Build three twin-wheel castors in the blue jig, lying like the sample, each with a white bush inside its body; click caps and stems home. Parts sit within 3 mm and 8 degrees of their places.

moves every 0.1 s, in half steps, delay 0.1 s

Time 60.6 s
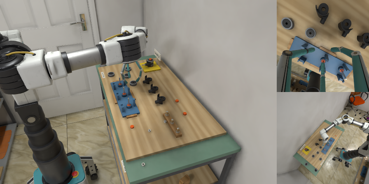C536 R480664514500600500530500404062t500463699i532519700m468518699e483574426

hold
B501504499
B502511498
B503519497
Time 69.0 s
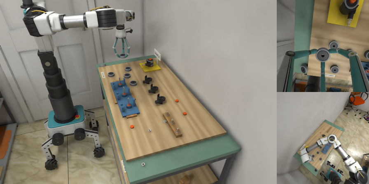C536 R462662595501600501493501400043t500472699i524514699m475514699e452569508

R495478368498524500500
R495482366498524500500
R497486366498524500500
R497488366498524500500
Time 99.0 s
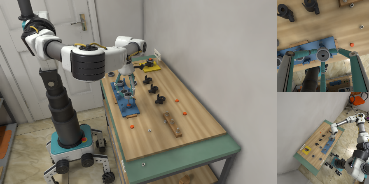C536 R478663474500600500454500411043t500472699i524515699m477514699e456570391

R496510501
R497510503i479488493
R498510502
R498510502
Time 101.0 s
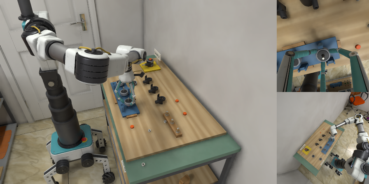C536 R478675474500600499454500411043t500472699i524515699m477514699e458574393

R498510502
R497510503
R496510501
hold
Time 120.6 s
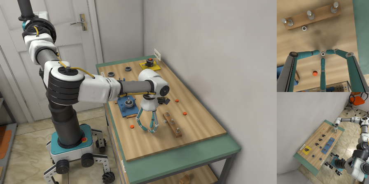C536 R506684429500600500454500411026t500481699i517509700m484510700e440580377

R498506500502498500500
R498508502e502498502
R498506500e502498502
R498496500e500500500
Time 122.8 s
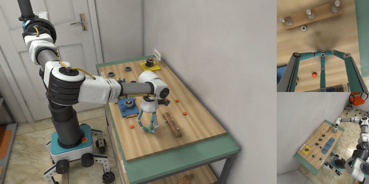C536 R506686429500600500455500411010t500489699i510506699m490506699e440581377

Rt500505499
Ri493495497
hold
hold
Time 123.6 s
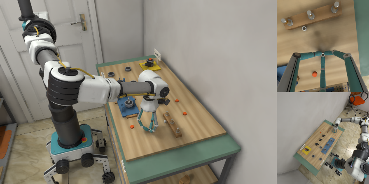C536 R506684429500600500455501411010t500489699i510506699m491505699e439580377

R471416554
R460420577
R451432593
R447442602
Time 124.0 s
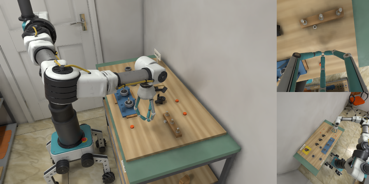C536 R502670437501600501455501411010t500489699i510506699m491505699e438578376

R444454607e539486528
R443462611e547484535
R441468613e552484542
R439474614
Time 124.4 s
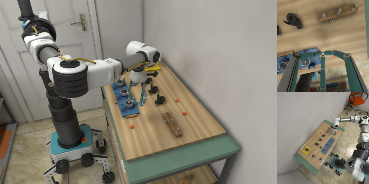C536 R493661455501600500455501411010t500489699i510506699m491505699e445575381

R439480614500502502500
R439486614
R439494614
R441498613500500500500e565492582
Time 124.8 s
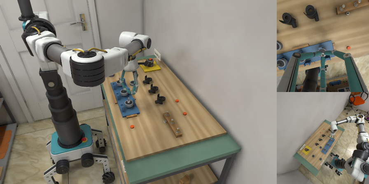C536 R482658475500600500454500411010t500489699i510506699m491505699e457574392

R442506609e562496587
R447516602e556500588
R458528577e542512569
R474534549m507495497
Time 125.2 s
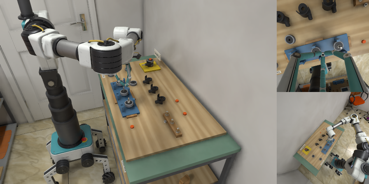C536 R473659495500600499454500411010t500489699i510506699m491505699e469573408

R487528523
hold
R497504503
hold
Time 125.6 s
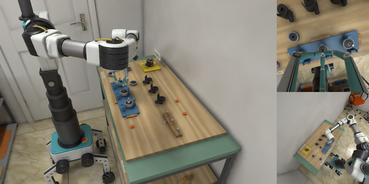C536 R469664501500600500454500411010t500489699i510506699m490505699e473575415

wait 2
R496498501
R496500501
R496504501
R496508501
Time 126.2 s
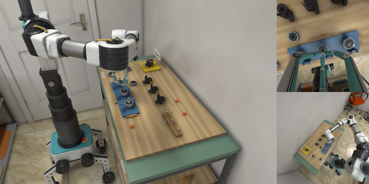C536 R469664501500600500454500411010t500489699i510506699m490505699e473575414

R498510500
R498512500
R498512500
R498512500
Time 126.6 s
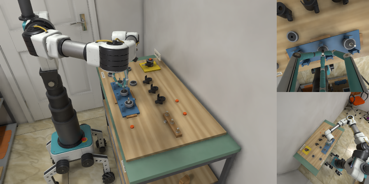C536 R469667501500600500454500411010t500489699i510506699m490505699e473576414

R498510502
R498510502
R497512503
R496512501
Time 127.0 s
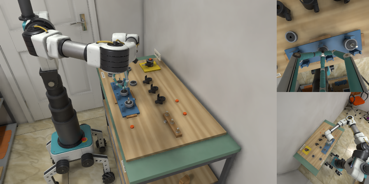C536 R469669501500600500454500411010t500489699i510506699m490505699e473577415

R496512501t500506498m508497498
R498512500
R498512502
R498512502
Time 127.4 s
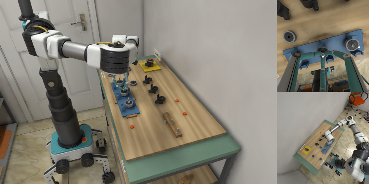C536 R469672501500600500454500411010t500489699i510506699m490506699e473578415

R498510502
R496510501
R496508501
Rm508495497
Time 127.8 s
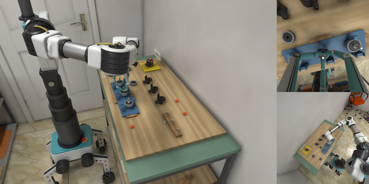C536 R469674501500600500454500411010t500489699i510506699m490506699e473580415

R498500500
hold
hold
Rt500505498i494496498m507496497
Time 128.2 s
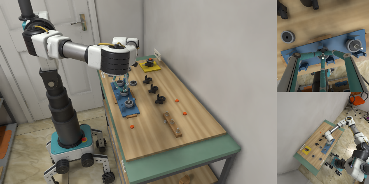C536 R469674501500600500454500411010t500489699i510506699m490505699e473580415

Rt500502499i497498499m503498499
Rt500499500i501500500m500501500
Rt500499500i501501500m499501500
Rt500499500i501501500m498501500
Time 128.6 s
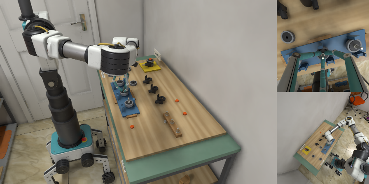C536 R469674501500600500454500411012t500488699i511506699m490506699e473580415

Rt500498500i502501500m498501500
Rt500496500i503502500m496502500
Rt500491500i510506500m489506500
Rt500486500i516509500m483510500
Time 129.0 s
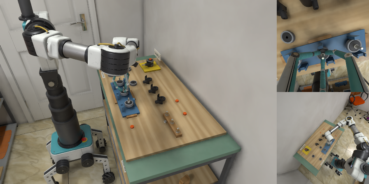C536 R469674501500600500454500411019t500484699i514508699m487507699e473580415

Rt500483501i521512500m480512500
Rt500483501i517510500m483510500
Rt500484500i512507500m488507500
hold
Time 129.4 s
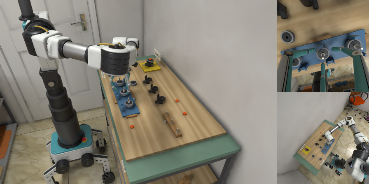C536 R469674501500600500454500411069t500462700i537521699m464521699e473580415

Rt500495499
Rt500498500
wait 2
R498484500
R498466500
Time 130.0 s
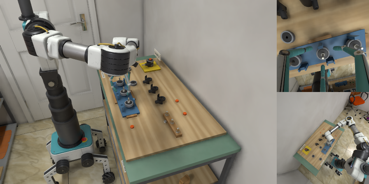C536 R469674501500600500454500411080t500453699i540523699m460523699e473580415

R505442497500498500500
R514426489e487466476
R539430471500496500500e477466460
R564448449500492500500e467476446
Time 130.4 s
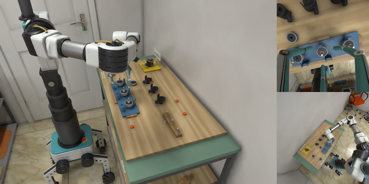C536 R471664500500600500455500411080t500453699i540523699m460523699e472576413

R586470434500490500500e461490437
R594484426500490500500e463498443
R596492425500490500500
R596498425500490500500
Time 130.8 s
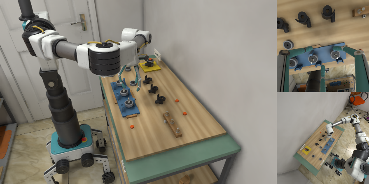C536 R486659488500600500460500408080t500453699i540523699m460523699e466573404

R596502425498488500500
R596508425498488498500
R596510425500490498500
R596514425500490498500
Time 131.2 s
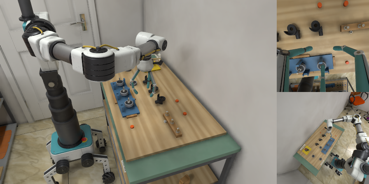C536 R504660474499600500467500406080t500453699i540523699m460523699e462574398

R595518428500490498500e497504497
R593524428500490498500
R593528430500490498500
R589536429500490498500
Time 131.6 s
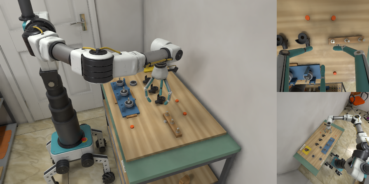C536 R521664461499600500472500404080t500453699i540523699m460523699e461575397

R582546437499490496500
R568556446499492496500
R547558463
R526552480500496498500
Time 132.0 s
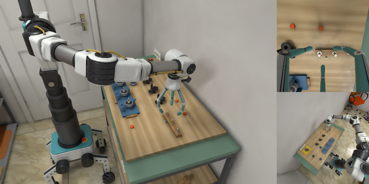C536 R536673450499600500478500402080t500453699i540523699m460523699e464579400

R508536492
R500518498
hold
hold
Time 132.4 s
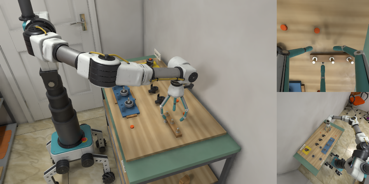C536 R538680448500600500479500402080t500453699i540523699m460523699e465583402

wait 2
R498500502
R498502502
R498504502
R496504501
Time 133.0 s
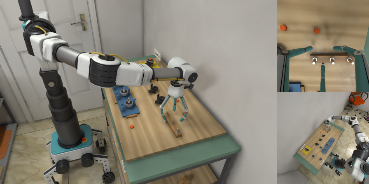C536 R538680448500600500479500402080t500453699i540523699m460523699e465583402

R496504501
R496504501
R498506500
R496506501
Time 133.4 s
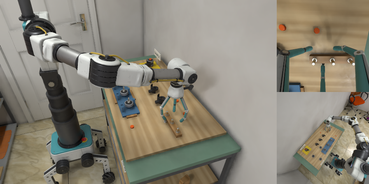C536 R538682448500600500479500402080t500453699i540523699m460523699e465583402

R496506501
R497504503
R498504502
R498504502
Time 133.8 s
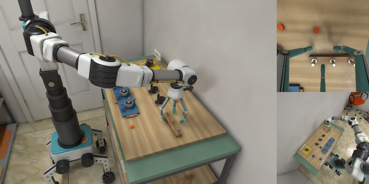C536 R538683448500600500479500402080t500453699i540523699m460523699e465584402

R498504500
R498504500
R498504500
R497504503
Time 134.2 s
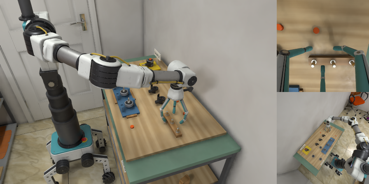C536 R538684448500600500479500402080t500453699i540523699m460523699e465585403

R498498500m500500501
R498496500
hold
hold
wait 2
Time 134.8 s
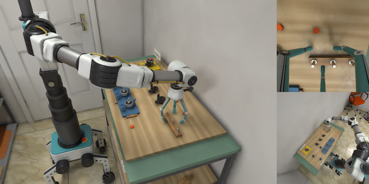C536 R538684448500600500479500402080t500453699i540523699m460523700e466585403

hold
R496498501
R494498499
R492500500
R489500498
R487500499m499500500
R487500499
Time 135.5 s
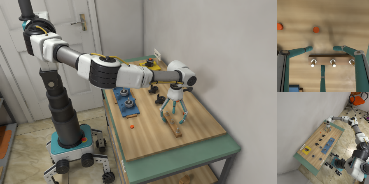C536 R538684448500600500479500402079t500453699i540523699m461522700e465585402

R487498499
R487498499m497502500
R485498497
R487498497m497502500
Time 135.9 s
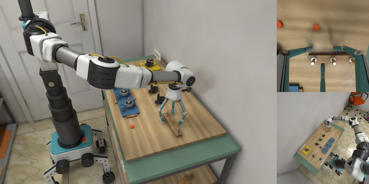C536 R536684447500600500479500402079t500453699i540523699m461522699e464584401

R487498497
R490498500m498501501
R492498500
hold
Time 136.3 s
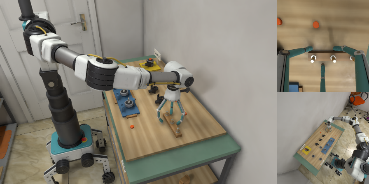C536 R534685447500600500479500402081t500453699i540523699m460523699e463584399

hold
hold
R497492503
R497484503
R498472502m499501500
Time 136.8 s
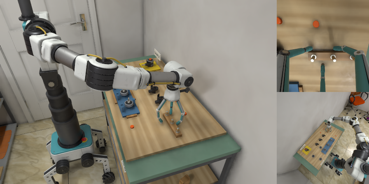C536 R534684447500600500479500402081t500453699i540523699m459523700e463584399

R498464500m501500500
R498470500
hold
hold
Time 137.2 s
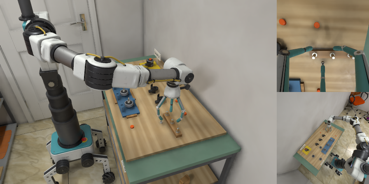C536 R534680447500600500479500402081t500453699i540523699m459524700e462583398

hold
R496484501t500503500i498499500m502498499
R494472501t500508500i493496500m507496499
R490464500t500512500i490494500m510494500
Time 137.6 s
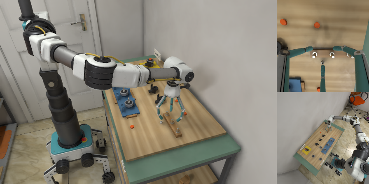C536 R534678447500600500479500402078t500455699i539523699m460523699e462582398

R485464497t500512500i490494500m510494500
R479468497t500512500i490494500m510494500
R474472493t500512500i490494500m510494500
R470476492t500511500i490494500m510494500
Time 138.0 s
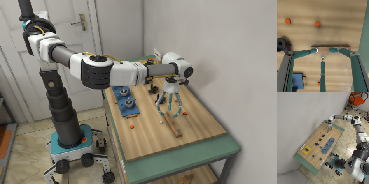C536 R531673446500600500479500402046t500472700i526515699m474515699e460580396

R468484493t500505500i496498500m504498500
R465496491t500503500i496498500m504498500
R468506493t500503499i496498499m504498499
R472516492498502500500t500507498i492495498m509495498
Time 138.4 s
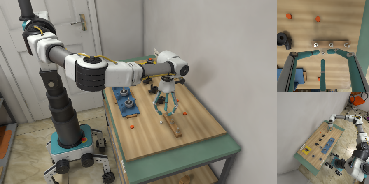C536 R526671444500600500479500402029t500481699i518510699m481511699e457579391

R476522495t500501500i499500500m501500500
R481528496t500497501m498501501
R487530499500500500500
R494532499
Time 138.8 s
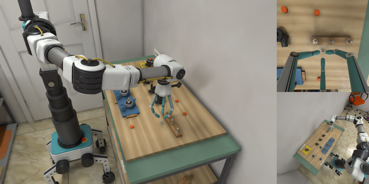C536 R522675443500600499478499402024t500482699i516509699m484509699e455580389

R496530501
R498520500
hold
hold
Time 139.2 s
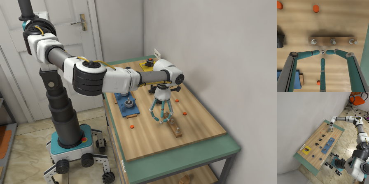C536 R522680443500600500479500402025t500481699i516510699m483510699e455582390

R497496503
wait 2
R498500500
R498504502
R497508503
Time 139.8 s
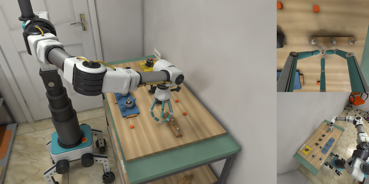C536 R522681443500600500479500402025t500481699i516510699m483510699e455582390

R497508503
R496508501
R498506500
R498506500
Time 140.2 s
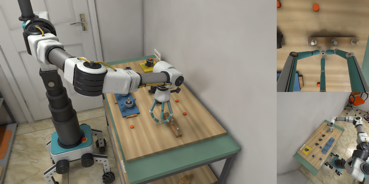C536 R522683443500600500479500402025t500481699i516510699m483510699e455583390

R498506502
R497508503
R497508503e505498505
R498508500
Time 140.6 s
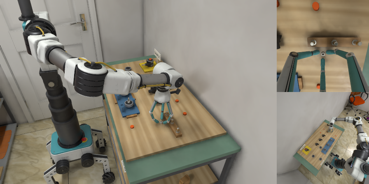C536 R522684443500600500479500402025t500481699i516510699m483510699e455583390

R498506500
R498506500
R496508501
R498496500
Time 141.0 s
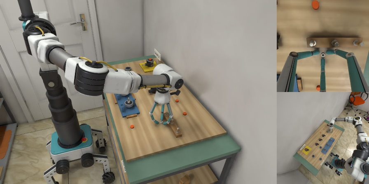C536 R522686443500600500479500402025t500481699i516510699m483510699e456583391

hold
R498496500
hold
hold
hold
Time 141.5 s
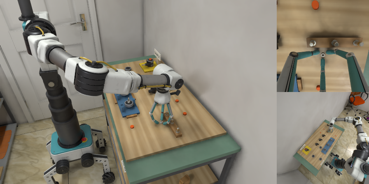C536 R522686443500600500479500402026t500481699i516510699m483510699e456583391

Rt500501500m501500500
Rt500505500i497498500m504498500
hold
Rt500505500i497498500m504498500
Rt500505500i497498500m504498500
Rt500505500i497498500m504498500
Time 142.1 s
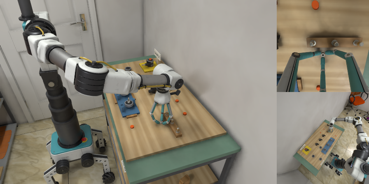C536 R522686443500600500479500402015t500487699i513508699m488507699e456583391

Rt500505500i497498500m504498500
Rt500501499i499499499m502499499
Rt500505498i493496497m507495497
Rt500506497i491495496m509494496
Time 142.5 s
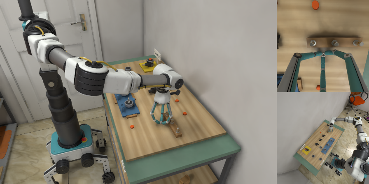C536 R522686443500600500479500402011t500490699i512507699m490507699e456583391

Ri492496497m508495497
hold
hold
R497478503m509496497
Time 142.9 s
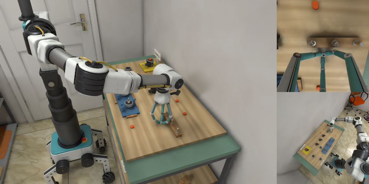C536 R522686443500600500479500402009t500491698i511507698m490506699e456583391

R493458506
R484434520
R471422537500502500500
R456420561500506500500
